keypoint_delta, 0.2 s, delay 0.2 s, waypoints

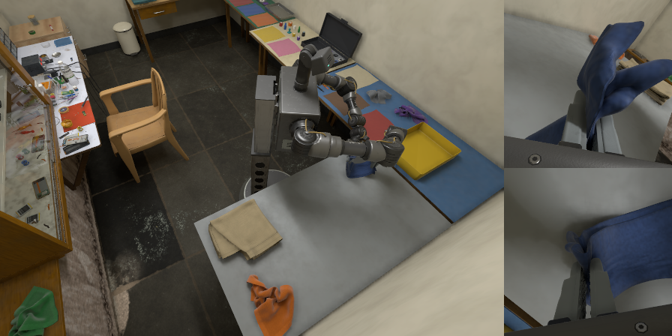R 749 1208 844, 1 100 1, -100 1 -6, 6. L 576 1138 835, -43 14 -89, -88 -28 38, 5. Base. Camera 2038, 1 83 56, 100 -1 0

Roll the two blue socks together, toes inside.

R491489493495500499504500502 L497501501509498495500501500 B500500501
